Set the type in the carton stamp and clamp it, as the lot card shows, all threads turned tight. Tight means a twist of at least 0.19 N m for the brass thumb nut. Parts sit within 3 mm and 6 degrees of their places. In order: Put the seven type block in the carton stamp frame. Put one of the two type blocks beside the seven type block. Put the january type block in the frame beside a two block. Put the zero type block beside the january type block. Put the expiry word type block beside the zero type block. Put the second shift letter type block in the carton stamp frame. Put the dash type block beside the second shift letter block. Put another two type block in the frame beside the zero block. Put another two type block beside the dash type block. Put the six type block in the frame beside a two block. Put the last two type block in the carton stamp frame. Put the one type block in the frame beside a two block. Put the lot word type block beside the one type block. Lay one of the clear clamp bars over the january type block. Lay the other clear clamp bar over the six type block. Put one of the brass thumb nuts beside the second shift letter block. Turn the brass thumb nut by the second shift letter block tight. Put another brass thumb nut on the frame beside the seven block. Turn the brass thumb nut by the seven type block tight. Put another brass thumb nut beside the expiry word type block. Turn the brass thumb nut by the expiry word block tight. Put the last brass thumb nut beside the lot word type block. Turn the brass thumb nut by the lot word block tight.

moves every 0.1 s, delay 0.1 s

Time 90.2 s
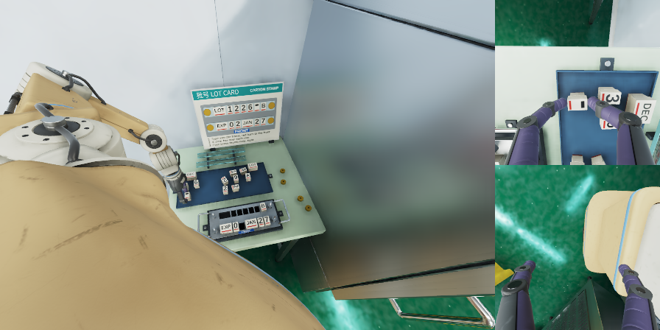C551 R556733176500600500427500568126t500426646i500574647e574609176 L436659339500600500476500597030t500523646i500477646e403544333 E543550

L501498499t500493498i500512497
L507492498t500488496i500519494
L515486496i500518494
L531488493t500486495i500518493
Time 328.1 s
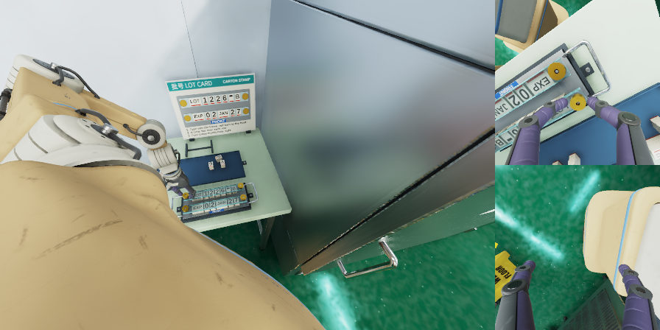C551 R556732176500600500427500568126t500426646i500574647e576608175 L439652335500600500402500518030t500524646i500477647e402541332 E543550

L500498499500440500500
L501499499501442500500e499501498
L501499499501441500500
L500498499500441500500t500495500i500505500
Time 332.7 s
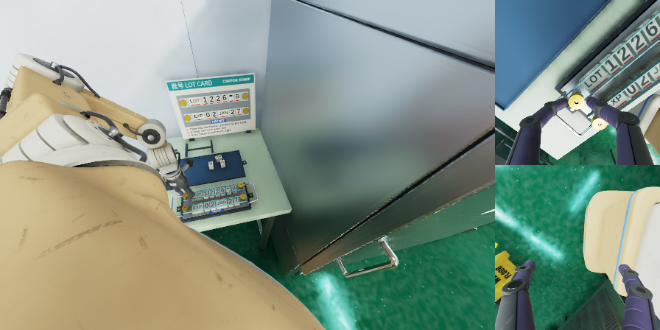C551 R556731176500600500427500568126t500426646i500574647e577608175 L439652335500600500593500463028t500522646i500478647e402541333 E543550

L500498499500440500500
L500498499500442500500i500500499
L500499499501441500500
L501499499501441500500
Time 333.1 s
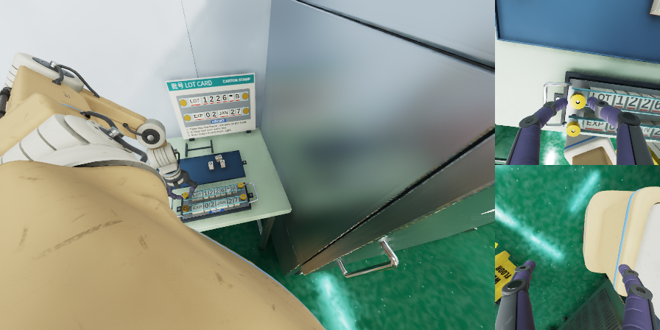C551 R556731176500600500427500568126t500426646i500574647e577608175 L439652335500600500588500548029t500523646i500477647e402540333 E543550

L501498498500441500500
L500498499500440500500
L500498499500441500500
L500499499500441500500
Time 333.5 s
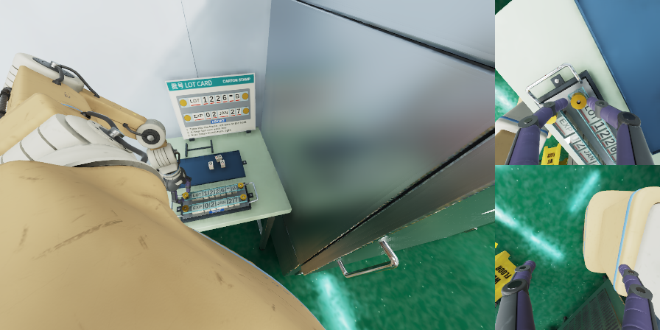C551 R556731176500600500427500568126t500426646i500574647e577608175 L439652335500600500518500598029t500523646i500477646e402540333 E543550

L500499498500442500500
L500499498500441500500
L500498499501441500500
L500498499501442500500
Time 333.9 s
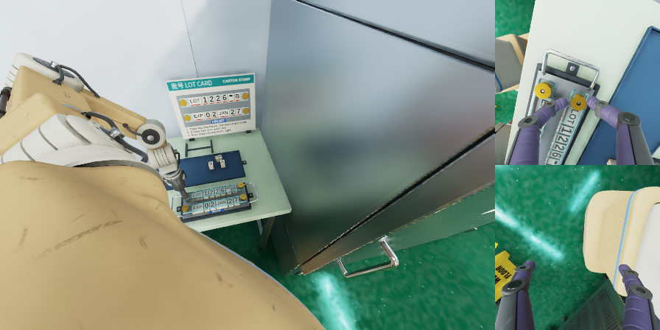C551 R556731176500600500427500568126t500426646i500574647e577608175 L439652335500600500434500575029t500523646i500477646e402540333 E543550

L501498499500442500500
L501498499500441499500
L500499499500442500500
L500499498500441500500
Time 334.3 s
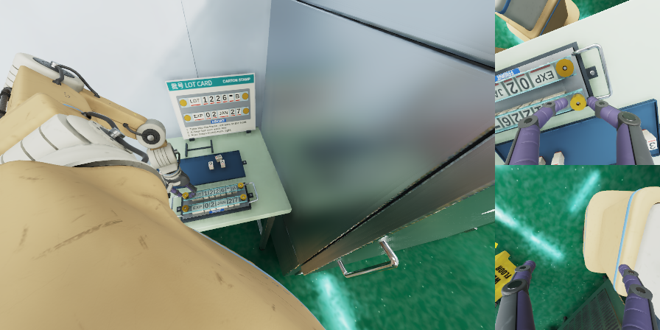C551 R556731176500600500427500568126t500426646i500574647e577608175 L439652335500600500400500496029t500523646i500477646e402540333 E543550

L501498499500440500500
L500498499500441500500
L500499499501440500500t500495500i500504500
L500499499501441500500
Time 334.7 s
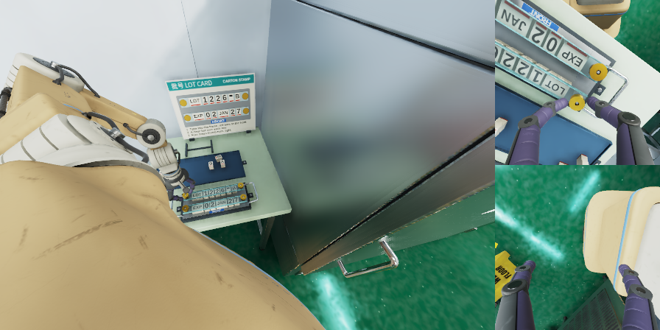C551 R556731176500600500427500568126t500426646i500574647e577608175 L439652335500600500440500420029t500523646i500477646e402540333 E543550

L501498498500445500500t500495500i500504500
L500498498500466500500t500499500i500501500
L500498499500488500500t500496499i500507498
Lt500492497i500514495
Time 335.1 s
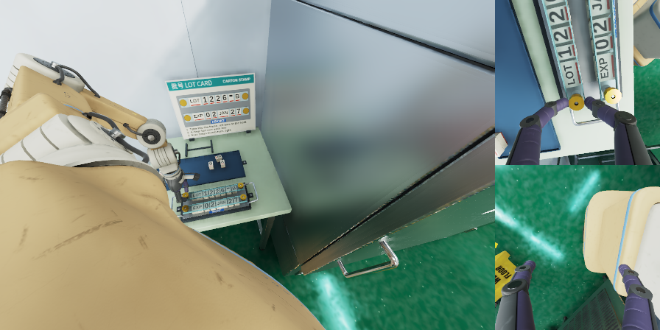C551 R556731176500600500427500568126t500426646i500574647e577608175 L439652335500600500510500401023t500519646i500479647e402540333 E543550

Lt500490496i500517494
L500499498501504500500t500488495i500519493
L500498498501525500500t500483493i500525489
L500498498500547500500t500483492i500527488
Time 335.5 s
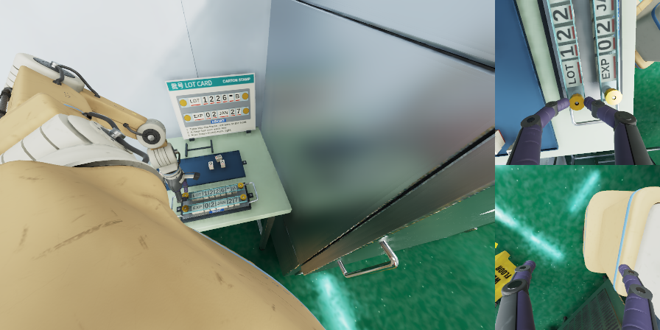C551 R556731176500600500427500568126t500426646i500574647e577608175 L439652335500600501504501400020t500517646i500481646e402540333 E543550

L500498498500557500500t500481492i500529487
L500498499500558500500t500482492i500528487
L500498499500558500500
L500498499500558500500
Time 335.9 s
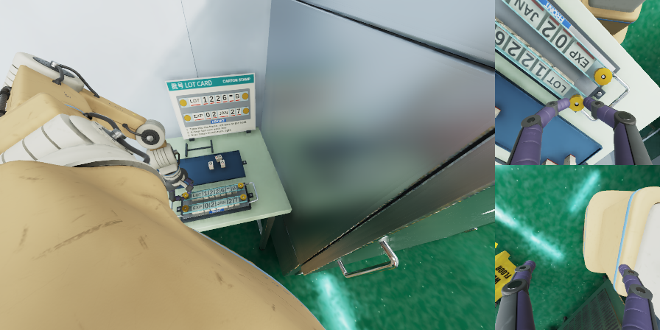C551 R556731176500600500427500568126t500426646i500574647e577608175 L439652335500600500435500424019t500517645i500482646e402540333 E543550

L500498500500559501500t500483493i500526489
L500498500500560501500
L501498500500560500500
L501498499500559500500t500483493i500523490
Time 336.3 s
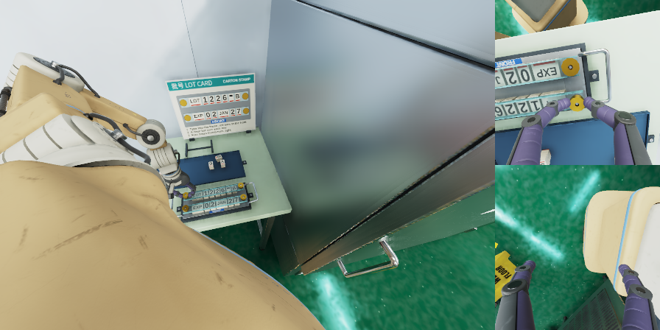C551 R556731176500600500427500568126t500426646i500574647e577608175 L439652335500600500400500501019t500517646i500482646e403540333 E543550

L502498499500559500500
L502498499500559500500t500485494i500521491
L502498499500558500500i500520492
L503498498500559500500
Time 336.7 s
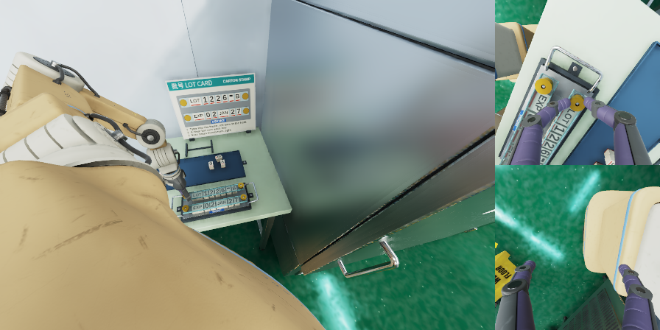C551 R556731176500600500427500568126t500426646i500574647e577608175 L438652335499600500438500579019t500518646i500482646e403540333 E543550

L503498498500559500500t500486494i500519492
L503498497500559499500
L502498497500558499500
L502498497499558500500
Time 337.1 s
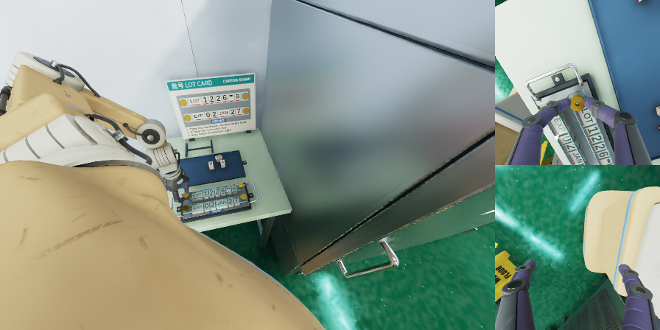C551 R556731176500600500427500568126t500426646i500574647e577608175 L439652336500600501523499597019t500518646i500482646e403540333 E543550

L502498496499560501500
L502499496500560500500t500484494i500520492
L501499496500559500500
L501498496499559500500
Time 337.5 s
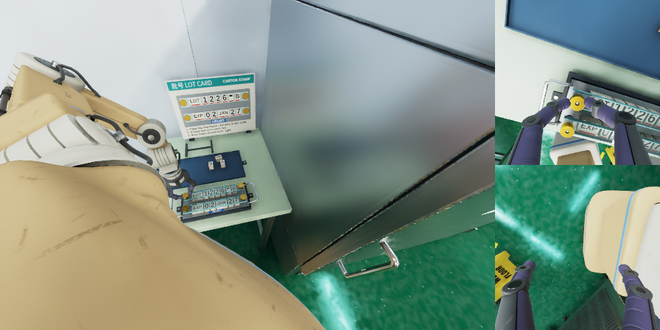C551 R556731176500600500427500568126t500426646i500574647e577608175 L439652336500600501594500533019t500518646i500482646e403540333 E543550

L501498495499558500500
L500498495499559500500t500489496i500516494
L499498496499559500500t500496499i500506498
L499499496500550500500t500501500i500499500
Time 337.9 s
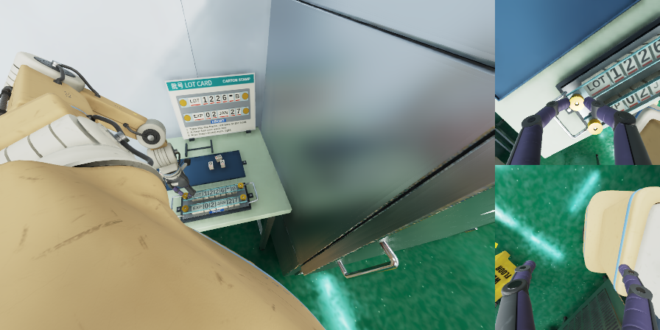C551 R556731176500600500427500568126t500426646i500574647e577608175 L439652336500600501590500457020t500517646i500481646e403540333 E543550

L499499497500509500500t500503500i500497500
L499498497500466500500t500504500i500497500
L500498498500446500500
L500499499500441500500t500503500
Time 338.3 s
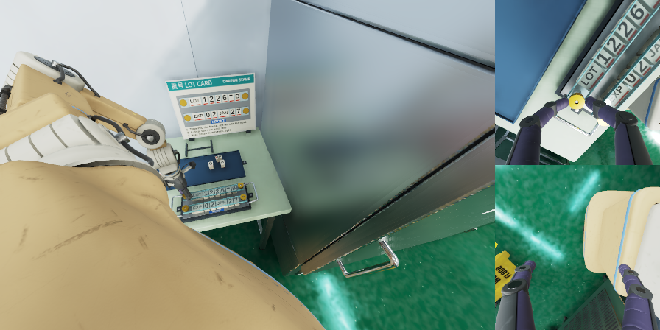C551 R556731176500600500427500568126t500426646i500574647e577608175 L439652335500600500588500452027t500521646i500478647e403540333 E543550

L501499499500440500500
L501499499500441500500
L501498499500441500500
L500498499501442500500
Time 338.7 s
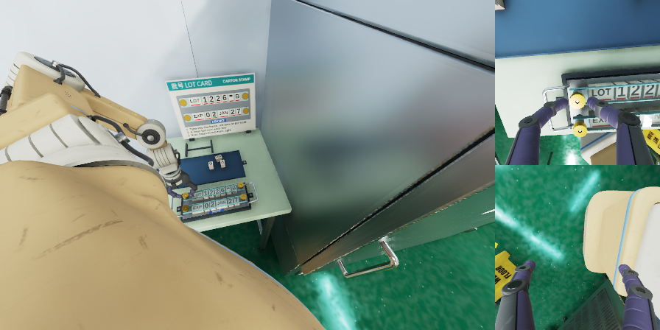C551 R556731176500600500427500568126t500426646i500574647e577608175 L439652335500600500592500539030t500523646i500477647e403540333 E543550

L500498498501442500500
L500499498500442500500
L500499499500441500500
L500498499500440500500
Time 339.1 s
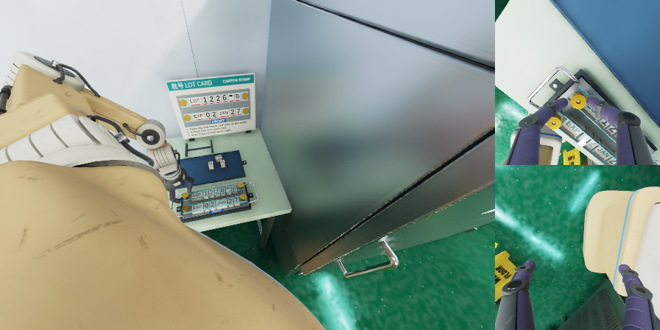C551 R556731176500600500427500568126t500426646i500574647e577608175 L439652335500600500539500592030t500523646i500477647e403540333 E543550

L500498499500442500500
L501498499500441500500
L501499498500442500500
L500499498500441500500
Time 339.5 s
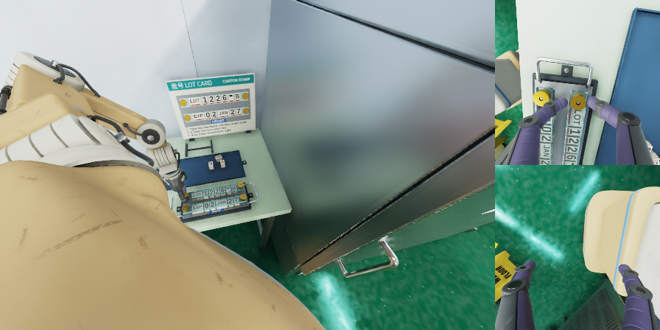C551 R556731176500600500427500568126t500426646i500574647e577608175 L439652335500600500453500588030t500523646i500477647e403540333 E543550

L500498499501442500500
L500498499501441500500
L500499499500441500500
L500499499500442500500
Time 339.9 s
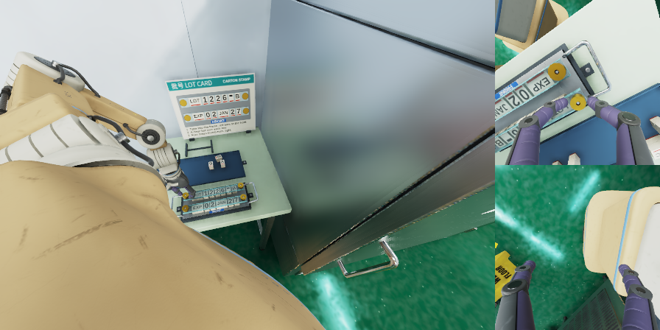C551 R556731176500600500427500568126t500426646i500574647e577608175 L439652335500600500400500507030t500523646i500477647e403540333 E543550

L501498499500442499500
L501498498500441499500
L500498498500442500500
L500499499500442500500t500494500i500506500
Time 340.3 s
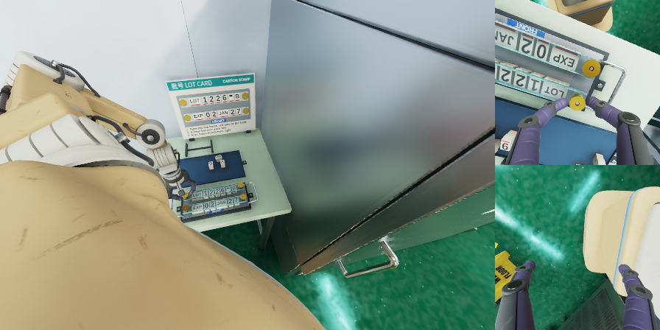C551 R556731176500600500427500568126t500426646i500574647e577608175 L439652335500600500432500427030t500523646i500477647e403540333 E543550

L500499499501442500500t500496499i500505499
L500498498500446500500t500487496i500518494
L500498498500466500500t500495500i500501500
L500498498500488500500t500499500i500505499
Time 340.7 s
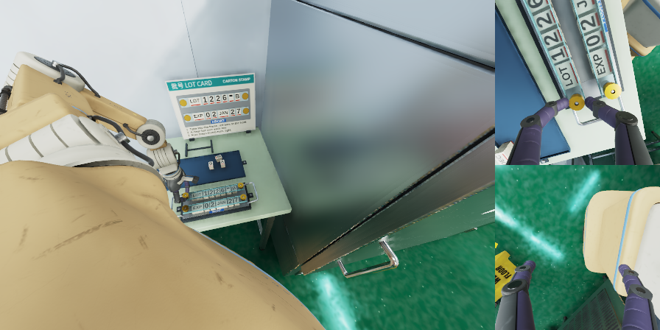C551 R556731176500600500427500568126t500426646i500574647e577608175 L439652335500600500506500400020t500518645i500481646e403540333 E543550

Lt500488495i500521491
L500499499t500478488i500537480
L500499499500504500500t500472484i500543473
L500498498500523500500
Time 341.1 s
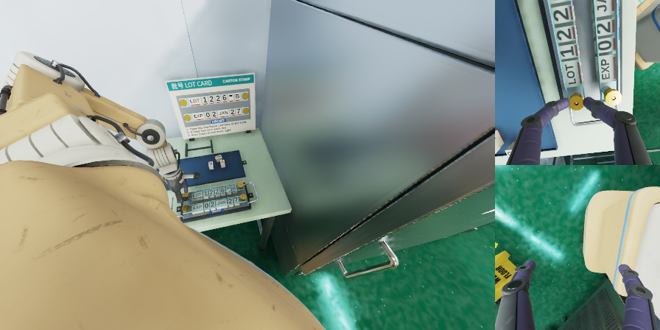C551 R556731176500600500427500568126t500426646i500574647e577608175 L439652335500600500511500401019t500516645i500481646e403540333 E543550

L500498498500543500500t500472485i500543474
L500498499500552500500t500473485i500543473
L500498499500554500500
L500498499500553500500
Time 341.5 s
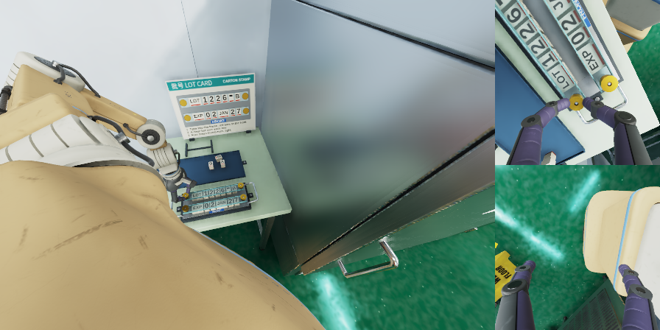C551 R556731176500600500427500568126t500426646i500574647e577608175 L439652335500600500458500409018t500516645i500481646e403540333 E543550

L501498499500552500500
L501498499500553500500
L501498499500555500500
L501498498500553500500
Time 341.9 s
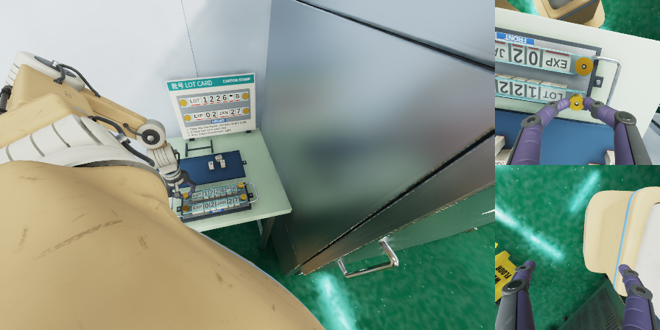C551 R556731176500600500427500568126t500426646i500574647e577608175 L439652335500600500405500468018t500516645i500482646e403540333 E543550

L502498498500553500500
L502498498500554500500
L502498498500555500500
L502498498500554500500
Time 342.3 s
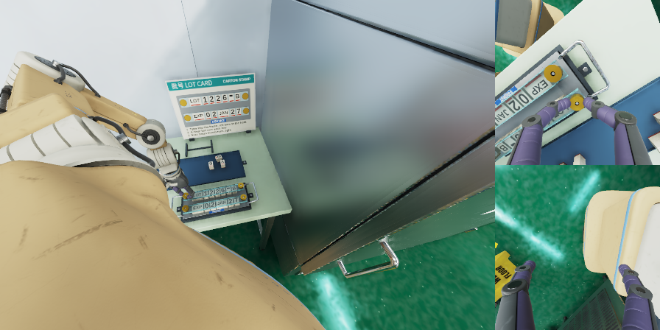C551 R556731176500600500427500568126t500426646i500574647e577608175 L439652335500600500411500546018t500517645i500482646e403540333 E543550

L502498497500553500500
L501497497500553500500
L501497497500554500500t500471484i500541474
L501498497500553500500
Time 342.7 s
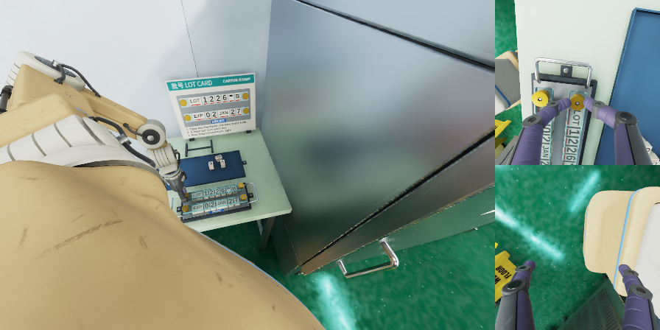C551 R556731176500600500427500568126t500426646i500574647e577608175 L439652335500600500473500596018t500517645i500483646e403540333 E543550

L501498497500554500500
L501497497500554500500
L501497497500551500500
L501498497500540500500
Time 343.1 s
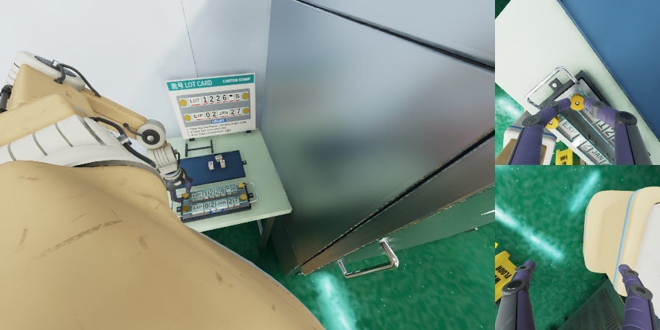C551 R556731176500600500427500568126t500426646i500574647e577608175 L439652335500600501551500586018t500517645i500483646e403540333 E543550

L501498496500528500500
L501497496499522500500
L500497497499521500500
L500498497500521500500
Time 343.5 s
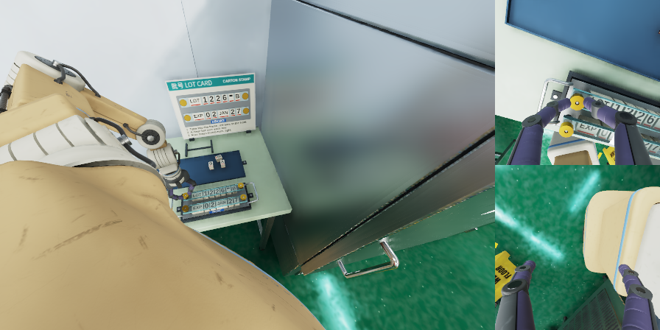C551 R556731176500600500427500568126t500426646i500574647e577608175 L439652335500600500587500549018t500517645i500483646e403540333 E543550

L500498496500521500500
L500497496500521500500
L500497497500520500500
L500498497500515500500
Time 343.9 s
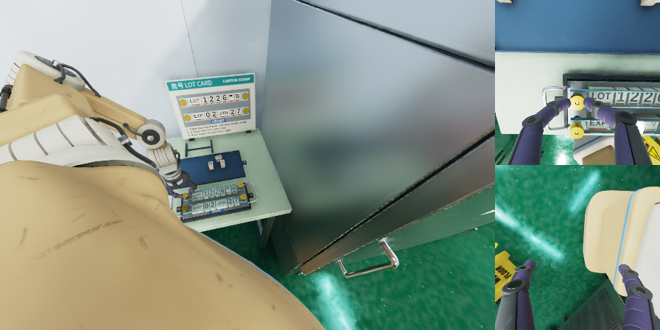C551 R556731176500600500427500568126t500426646i500574647e577608175 L439652335500600501598500520018t500517645i500483646e403540333 E543550

L500498497500511500500
L500497497500508500500
L500498499500498500500
hold
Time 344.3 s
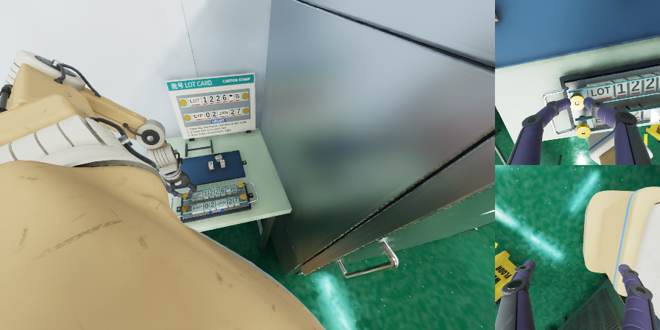C551 R556731176500600500427500568126t500426646i500574647e577608175 L439652336500600501600500506018t500517645i500483646e403540333 E543550

L500498498
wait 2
Lt500479490i500531484
Lt500494498i500510497
Lt500501500i500499500
